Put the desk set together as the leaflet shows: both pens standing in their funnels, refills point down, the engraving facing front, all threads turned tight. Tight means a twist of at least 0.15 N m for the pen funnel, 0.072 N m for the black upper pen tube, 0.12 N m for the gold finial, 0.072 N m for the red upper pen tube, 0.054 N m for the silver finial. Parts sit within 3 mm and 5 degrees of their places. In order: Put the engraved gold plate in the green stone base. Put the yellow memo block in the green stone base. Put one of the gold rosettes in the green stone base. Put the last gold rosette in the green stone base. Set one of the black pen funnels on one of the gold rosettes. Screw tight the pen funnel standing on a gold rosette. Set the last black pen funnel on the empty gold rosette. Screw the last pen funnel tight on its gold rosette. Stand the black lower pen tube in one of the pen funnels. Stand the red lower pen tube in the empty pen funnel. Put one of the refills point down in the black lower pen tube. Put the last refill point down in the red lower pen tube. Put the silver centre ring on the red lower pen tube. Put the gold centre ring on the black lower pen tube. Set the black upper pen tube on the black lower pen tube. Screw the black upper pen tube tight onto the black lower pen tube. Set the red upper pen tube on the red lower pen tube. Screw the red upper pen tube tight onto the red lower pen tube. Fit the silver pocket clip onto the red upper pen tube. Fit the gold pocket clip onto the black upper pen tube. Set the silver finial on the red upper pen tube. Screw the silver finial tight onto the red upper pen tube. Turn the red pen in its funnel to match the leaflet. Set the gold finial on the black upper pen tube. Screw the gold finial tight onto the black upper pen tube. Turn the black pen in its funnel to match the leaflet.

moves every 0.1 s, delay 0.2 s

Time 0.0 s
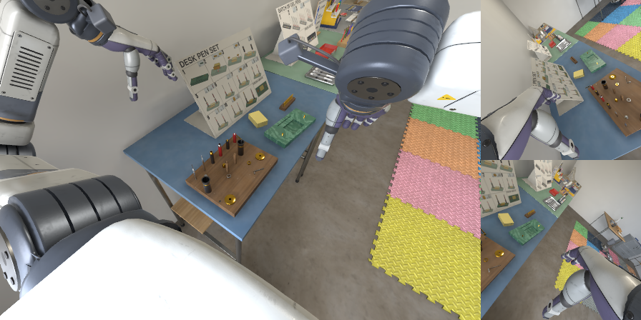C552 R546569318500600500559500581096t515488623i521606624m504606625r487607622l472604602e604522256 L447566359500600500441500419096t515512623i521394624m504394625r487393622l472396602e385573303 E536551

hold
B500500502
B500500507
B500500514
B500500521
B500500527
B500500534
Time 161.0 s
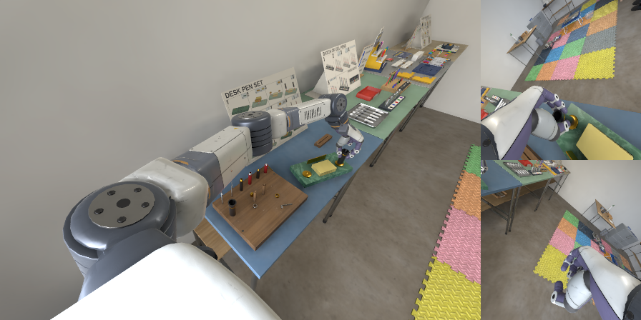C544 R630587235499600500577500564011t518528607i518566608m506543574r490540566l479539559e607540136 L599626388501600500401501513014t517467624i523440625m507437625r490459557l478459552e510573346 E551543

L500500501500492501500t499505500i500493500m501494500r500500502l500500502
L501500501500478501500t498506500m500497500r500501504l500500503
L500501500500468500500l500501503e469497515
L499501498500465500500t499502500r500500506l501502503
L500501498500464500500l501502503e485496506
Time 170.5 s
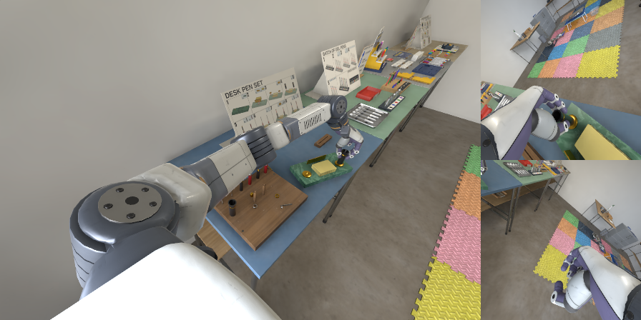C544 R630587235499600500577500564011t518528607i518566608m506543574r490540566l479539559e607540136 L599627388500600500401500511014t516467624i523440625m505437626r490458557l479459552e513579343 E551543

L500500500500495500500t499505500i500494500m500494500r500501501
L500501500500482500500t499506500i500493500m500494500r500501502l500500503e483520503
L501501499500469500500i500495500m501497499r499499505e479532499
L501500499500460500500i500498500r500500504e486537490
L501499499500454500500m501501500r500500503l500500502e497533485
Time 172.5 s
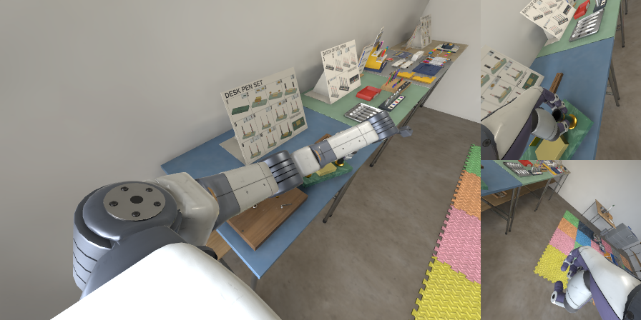C544 R630587235499600500577500564011t518528607i518566608m506543574r490540566l479539559e607540135 L600627388500600500484500401013t516466624i524439625m507436625r490460561l479460555e518595331 E551543

L498500499500553500500r500499497l500499498
L498500500500552500500
L498500500499551499500
L498499501499546499500t499484494i499510497r499499499l500499499e505476510
L499499501500541499500
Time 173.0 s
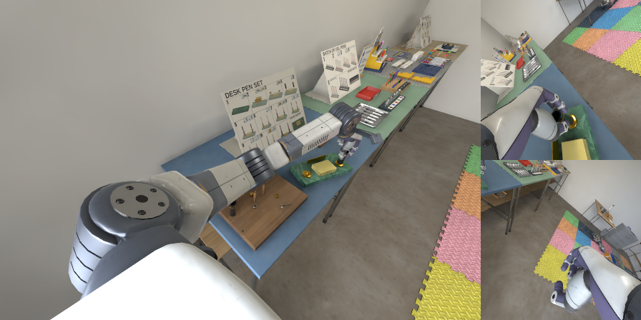C544 R630587235499600500577500564011t518528607i518566608m506543574r490540566l479539559e607540136 L599627387499600500410499457013t516466624i523440625m507436625r491459557l479459552e508594339 E551543

L499499501500535499500t499488496i499507498m499507497
L500499501500521499500t500496499i499501499m500502499r501500500
Lt500501500i499498500m500499500l500501501
Lt500503500i499496500m500496500
L500499500500496500500t500504500i500495500m500495500
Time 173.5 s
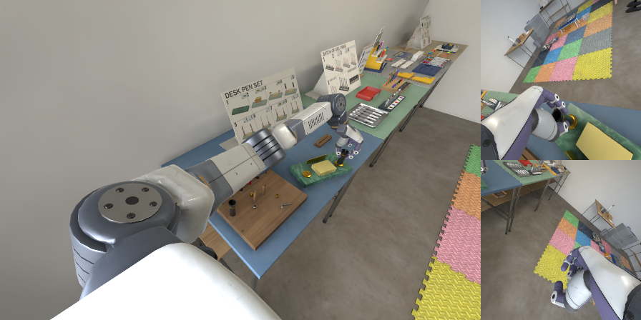C544 R630587235499600500577500564011t518528607i518566608m506543574r490540566l479539559e607540136 L599627388500600500401500512015t516467624i524440625m506436625r490458557l478458551e514582341 E551543

L500500499500482500500i500496500e487524500
L500501499500469500500t500502500i500496500m500499500r500501501e484537493
L500501499500461500500t500502500r499501504l500500502
L501500499500455500500t499503500i500498500l501502503
L501500499500451500500l501501505e502518487
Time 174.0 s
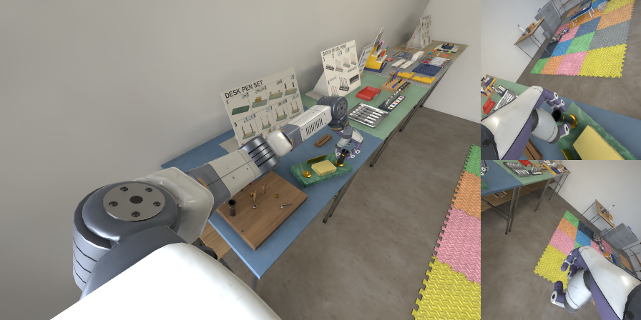C544 R630587235499600500577500564011t518528607i518566608m506543574r490540566l479539559e607540136 L599627388500600500402500481024t516471624i523433625m506432625r491459557l478459552e509594338 E551543

L502500499499449500500r500500505
L503501499499448500500t500496500i500504500m500504500r500500505l500500504
L502500499500448501500t500493500
L502500499500450501500t500496500i500504500m500504500r500500502
L502500499500456501500t500497500i500505500m500499500
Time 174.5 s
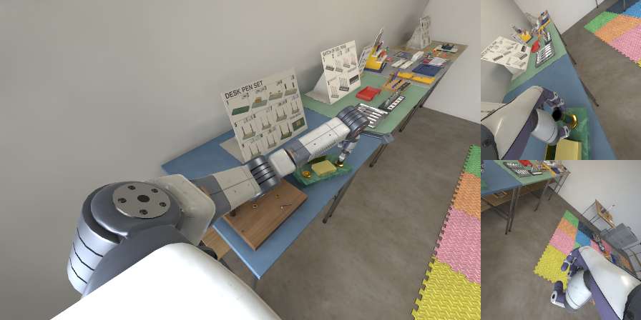C544 R630587235499600500577500564011t518528607i518566608m506543574r490540566l479539559e607540136 L599627388501600499456500410024t515472624i524434625m506434625r490460565l479461558e517598330 E551543

L501500499500460502500t500498500i500505500m500499500
L500500499500471502500i500505500
L500500499500487501500t500497501i500499500
L499500499500506501500t500498499i499503499m500503499
L498501499500525501500t501491497i499507498m500507498r500500498l500500498
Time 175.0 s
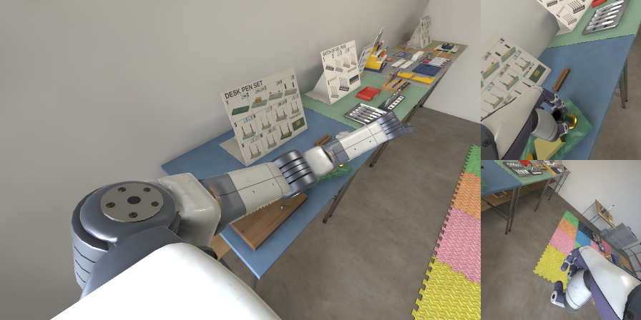C544 R630587235499600500577500564011t518528607i518566608m506543574r490540566l479539559e607540136 L600627388501600500523500403017t515468624i524438626m506433626r490460566l478461559e531584324 E551543

L498501499500537500500t501489495i499509497m500508497r500500497l501500497
L499500499499545500500t501487495i499509497e462528518
L499500499499550500500t500485495i498509497m499507497r500500497l501499497
L499500499500552500500t500484495i498510497m499508497r500500497
L498500499500553499500l500500498
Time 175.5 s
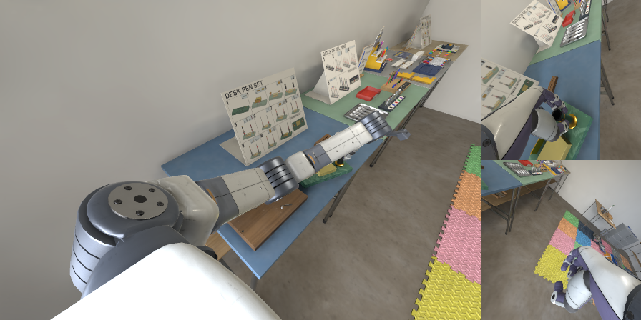C544 R630587235499600500577500564011t518528607i518566608m506543574r490540566l479539559e607540136 L599627388500600500467500406014t516466623i524439625m507435625r490460563l479461557e516598331 E551543

L498500500499552499500r500500497l500500498
L499500501499550499500l500500498
L500500500500546499500
L500499501500542499500r500499498l500499498
L500499501499536499500
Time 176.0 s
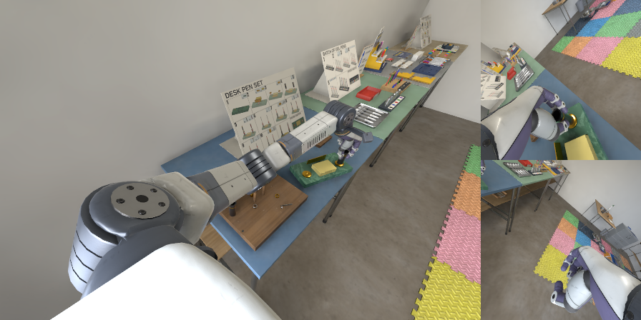C544 R630587235499600500577500564011t518528607i518566608m506543574r490540566l479539559e607540136 L599627388499600500404499471013t516466624i524440625m506435625r490460559l479460553e510593338 E551543

L500499500499522499500
L500499500500508499500t500484494r499499499l500499499
hold
L500499500500500500500t499490497i498506498m500504499r499499499
Lr500499499
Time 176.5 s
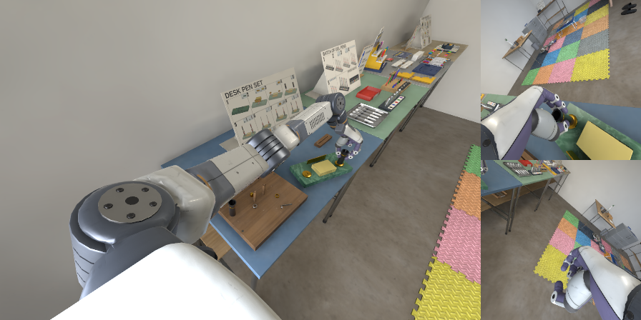C544 R630587235499600500577500564011t518528607i518566608m506543574r490540566l479539559e607540136 L598627388500600500401500514013t516466624i524440625m506436625r490458557l478458551e516583339 E551543

Lt499492498i499505499m500503499
Lt500497499i500502499m500501499
L500500500500499500500t501500500i501499500m500499500r500501501
Lt500503500i500497500m500497500
L500500500500496500500t500504500i500495500m500495500
L501500500500483500500t500506500i500492500m500495500r500501504l500502504
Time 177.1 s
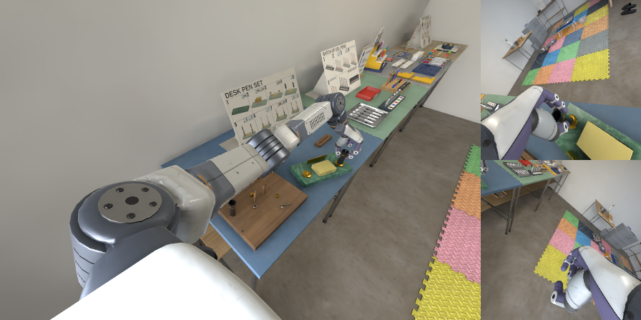C544 R630587235499600500577500564011t518528607i518566608m506543574r490540566l479539559e607540136 L599627388500600500401500513016t515468624i524439626m506434625r490458556l478458551e516583339 E551543

L500501499500470501500t500505500i500494500m500499500l500501503
L500501499500462500500i500497500l501502506e484533493
L500500499500456500500r500500505l500500503
L502500499500451500500l500500503
L502500499500449500500r500500504l500500502
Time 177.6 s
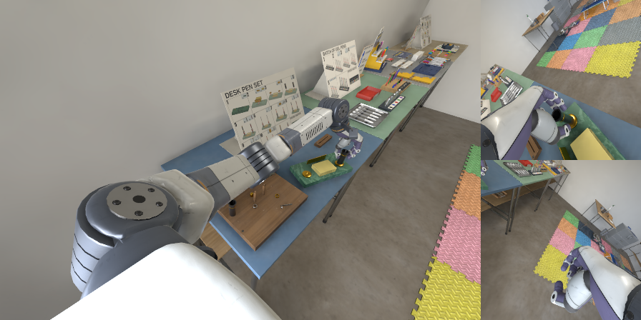C544 R630587235499600500577500564011t518528607i518566608m506543574r490540566l479539559e607540136 L599627388500600500406500467028t515474624i524431626m506431625r490459561l478460556e509597337 E551543

L502501499500448500500t500496500i500506500m501508500r500500503l501501503
L502501500500448501500t500491500m501510500
L502500500500449501500t500496500i500506500m500505500r500500501
L501500499500455501500t500497500i500506499m500498499
L501500498500460501500t500501500i499502500m499504499
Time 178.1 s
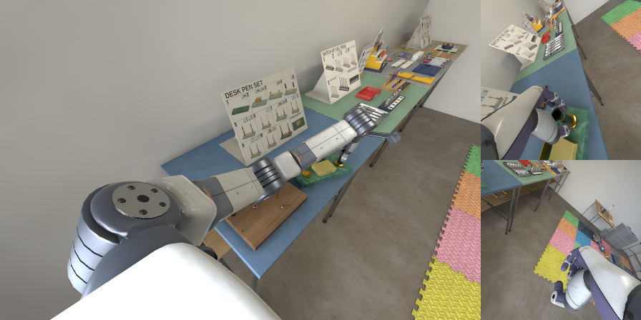C544 R630587235499600500577500564011t518528607i518566608m506543574r490540566l479539559e607540136 L599627388501600500472500404018t515469624i524436626m507436626r490460566l479461560e520596328 E551543

L500500499500470502500t501493498i499504499m500508498r500500498l500500499
L500499499500485502500t501485495i498507497m499512496r500500497l500500497
L499500498499503501500t502482494i498509497m499513495l501500497
L499500498499523500500r500500497
L498500498500536500500i498509497m500513495r500500497l501499497
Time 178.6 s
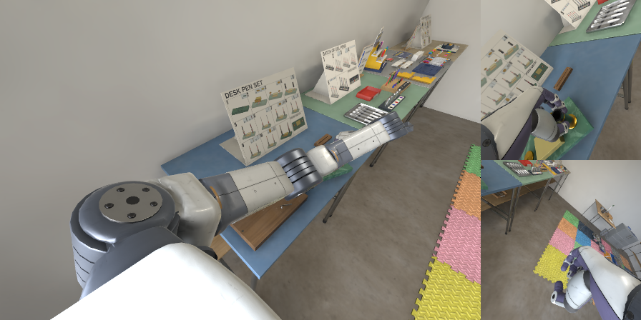C544 R630587235499600500577500564011t518528607i518566608m506543574r490540566l479539559e607540136 L600627388500600500522500403014t515467623i524439625m506436626r490460564l479461558e530586324 E551543

L498500498500544500500
L499500499499549500500t499484494m500512495r500500497e464520518
L499500499499552500500r500500497l500500498
L498500499500553500500
L498500499500552499500t498484494r500499497l500500498
